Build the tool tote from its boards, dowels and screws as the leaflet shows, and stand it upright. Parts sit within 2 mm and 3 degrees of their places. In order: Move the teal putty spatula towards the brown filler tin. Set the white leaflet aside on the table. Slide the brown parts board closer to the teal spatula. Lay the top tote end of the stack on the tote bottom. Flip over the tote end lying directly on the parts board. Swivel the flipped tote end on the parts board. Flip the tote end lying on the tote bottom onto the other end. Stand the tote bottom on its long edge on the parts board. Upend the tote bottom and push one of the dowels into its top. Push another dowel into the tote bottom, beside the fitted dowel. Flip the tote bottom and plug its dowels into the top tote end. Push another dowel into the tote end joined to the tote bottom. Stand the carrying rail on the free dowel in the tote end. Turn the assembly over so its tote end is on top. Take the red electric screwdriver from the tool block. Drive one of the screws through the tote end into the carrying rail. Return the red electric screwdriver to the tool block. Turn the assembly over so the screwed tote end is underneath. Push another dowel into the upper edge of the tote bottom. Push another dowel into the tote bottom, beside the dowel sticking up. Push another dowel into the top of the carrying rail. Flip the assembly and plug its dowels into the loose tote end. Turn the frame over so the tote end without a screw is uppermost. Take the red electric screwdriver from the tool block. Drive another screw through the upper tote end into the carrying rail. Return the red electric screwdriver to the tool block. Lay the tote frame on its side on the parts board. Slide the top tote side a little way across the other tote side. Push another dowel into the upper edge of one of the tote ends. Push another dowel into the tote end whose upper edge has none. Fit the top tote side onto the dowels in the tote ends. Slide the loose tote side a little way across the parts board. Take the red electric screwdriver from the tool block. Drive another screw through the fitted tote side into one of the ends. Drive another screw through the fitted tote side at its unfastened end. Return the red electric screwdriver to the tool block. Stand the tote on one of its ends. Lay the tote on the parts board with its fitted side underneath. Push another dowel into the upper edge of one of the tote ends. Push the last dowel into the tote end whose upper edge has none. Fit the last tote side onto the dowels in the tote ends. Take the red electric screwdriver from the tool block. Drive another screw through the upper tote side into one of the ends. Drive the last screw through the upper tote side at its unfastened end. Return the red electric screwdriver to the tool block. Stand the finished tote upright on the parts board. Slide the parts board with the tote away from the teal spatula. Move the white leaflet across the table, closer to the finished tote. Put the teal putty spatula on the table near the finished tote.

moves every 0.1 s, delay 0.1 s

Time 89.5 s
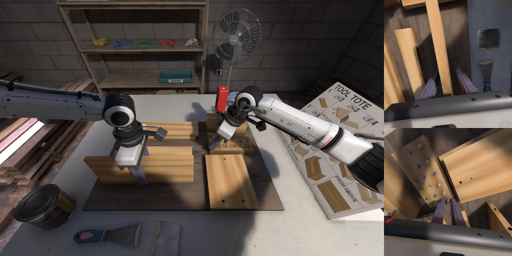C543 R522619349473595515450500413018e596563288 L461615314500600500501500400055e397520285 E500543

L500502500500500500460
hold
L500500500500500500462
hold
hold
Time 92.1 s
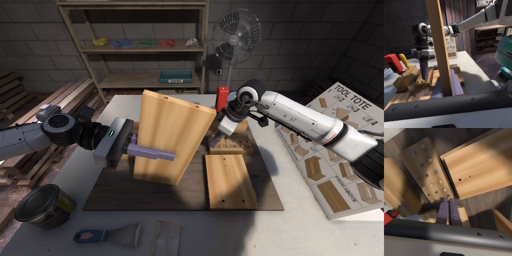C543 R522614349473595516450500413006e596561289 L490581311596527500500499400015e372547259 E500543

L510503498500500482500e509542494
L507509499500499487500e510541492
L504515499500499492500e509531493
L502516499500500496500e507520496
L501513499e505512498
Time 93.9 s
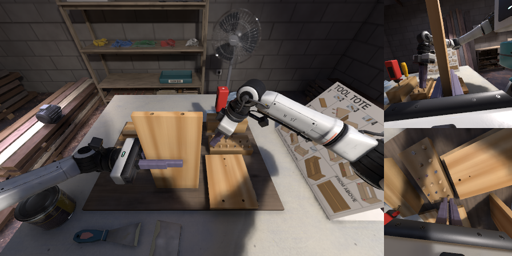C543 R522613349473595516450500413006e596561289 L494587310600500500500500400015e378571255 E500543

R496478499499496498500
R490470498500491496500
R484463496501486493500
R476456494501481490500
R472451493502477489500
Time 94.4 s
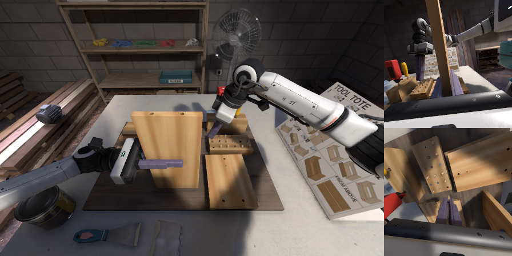C543 R518599347477596513462504407006e591553294 L494587310600500500500500400015e378571255 E500543

R471450492502476488500
R470449492502476489500e457453510
R470450489501476491500e463444503
R472451484500478494500e470443496
R473453478498481498500e476450491
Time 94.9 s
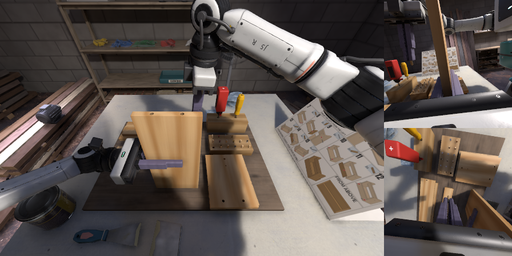C543 R502571342492599509509510401006e569528301 L494588310600500500500500400015e378571255 E500543

R474454473496483502500e481457489
R475456467494486506500e489467489
R475458461493488509500e493478492
R476461459492489510500e496481492
R479464461492490510500e496485494
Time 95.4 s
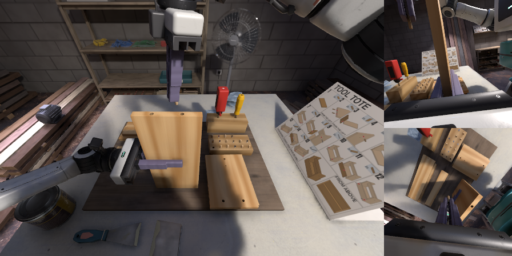C543 R487546325486599499538504408006e559507295 L494588310600500500500500400015e378571255 E500543

R483475468493493508500e498493497
R487488477494495506500e499499500
R492502487496497504500
R497513495498498502500
R500513499
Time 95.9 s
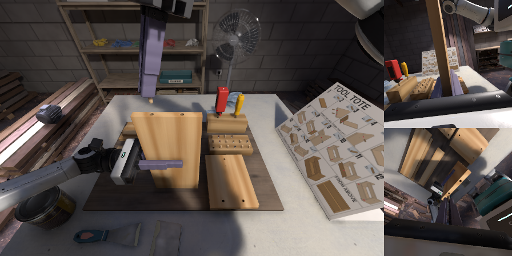C543 R479536310474595485550500413006e559504294 L494588310600500500500500400015e379572255 E500543

R500509500
hold
R501502501
hold
hold
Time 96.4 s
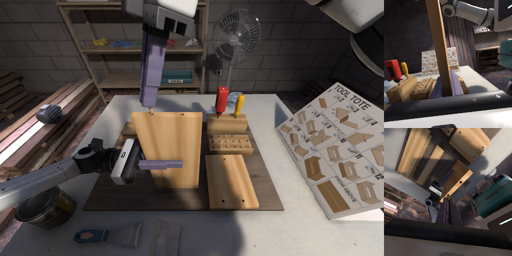C543 R479540309473595484550500414006e561506295 L494588310600500500500500400015e379572255 E500543

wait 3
R499501500
hold
R499503500
R499505500
R499507501
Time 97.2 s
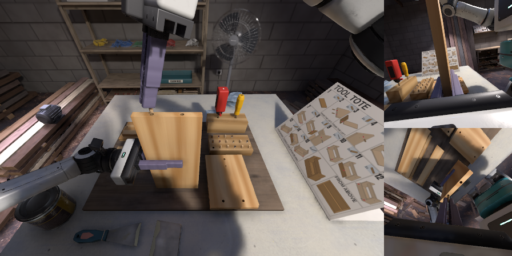C543 R478540309474595485550500414006e561507295 L494588310600500500500500400015e378572255 E500543

R500507501
R500506500
R500505500
R500505500
hold
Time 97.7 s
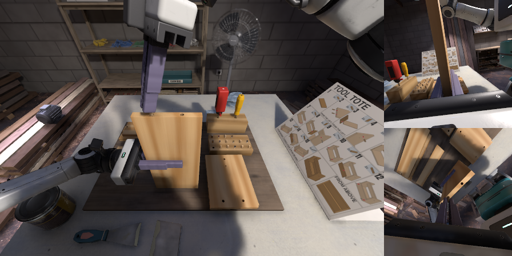C543 R478543309473595485550500413006e561508296 L494588310600500500500500400015e379572255 E500543

hold
hold
hold
hold
R501498500500500499516
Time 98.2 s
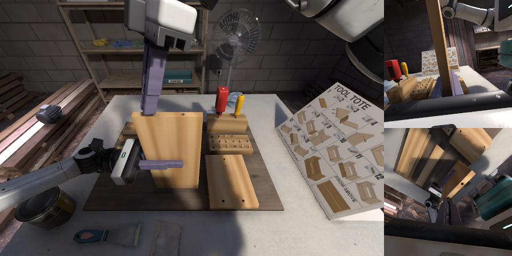C543 R478544309473595485550500413006e561508296 L494588310600500500500500400015e379572255 E500543

R500497500
hold
R501498500500499500500
R501499500502496500500
R501498501504491501500
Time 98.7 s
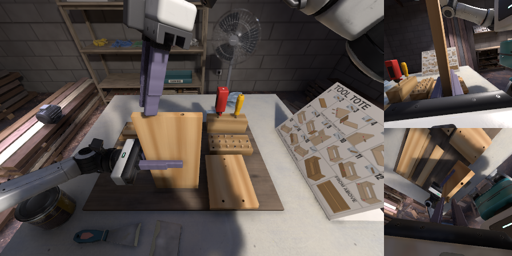C543 R478543309474595484551500414022e561508296 L494588310600500500500500400015e379572255 E500543

R501497500507483501500
R501496500510477501500
R501496501511475502500
R501496501511474502500
R502496501511473502500
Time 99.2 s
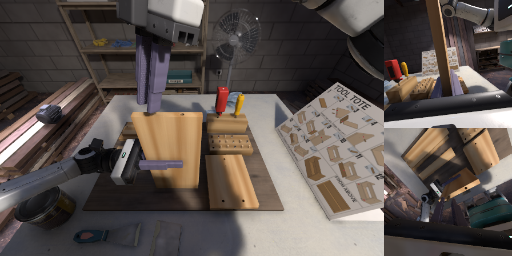C543 R479541309476596490576513436022e561507295 L494588310600500500500500400015e379572255 E500543

R502495500511473502500
R505497501511474502500
R507500501510475501500
R509504501508480501500
R508506500506486501500
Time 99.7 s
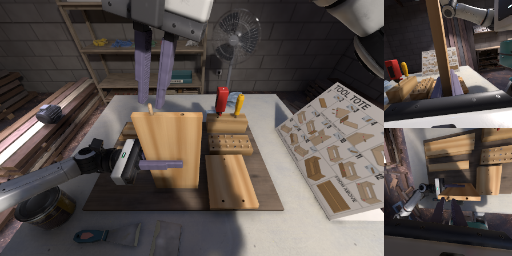C543 R481540310476597498596524485022e563508296 L494588310600500500500500400015e379572255 E500543

R505508501503493501500
R501508500
R501511500
R500513501
R500514501
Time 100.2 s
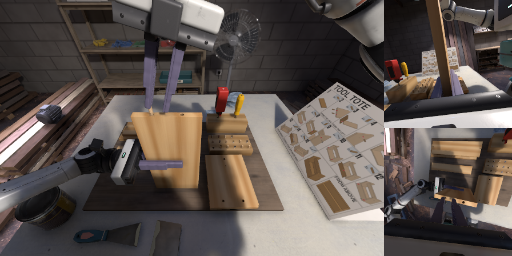C543 R483542310473596501596527500023e567510297 L494588310600500500500500400015e379572255 E500543

R500515501499500498500
R500516501
R500517501
R500518501
R500518501
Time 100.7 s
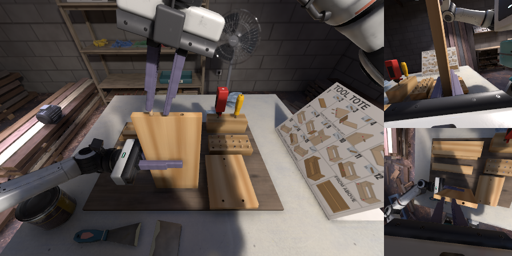C543 R483544310472596501596528500023e568512297 L494588311600500500500500400015e378572255 E500543

R499519501
R499518501
R499519501
R499520501
R498521501
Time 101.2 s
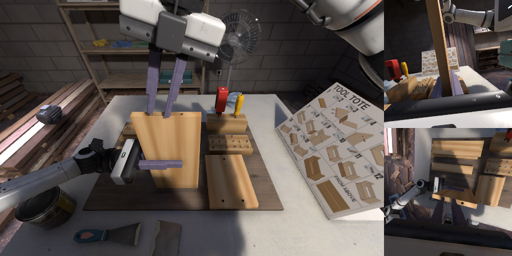C542 R483545310471596501596529500022e569513298 L493588311600499500500500400015e378572256 E500543

R497522501
R496520502
R497518502
R497512501
R497507501
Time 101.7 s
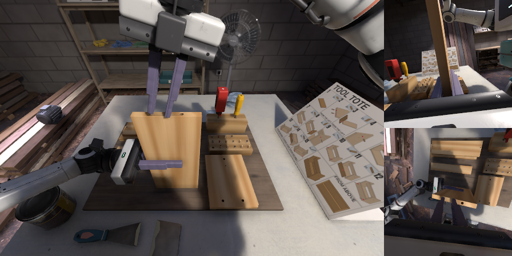C542 R484545310473596501596527500023e569512297 L493588311600500500500500400015e378572256 E500543

R497506501
hold
hold
R498506501
hold
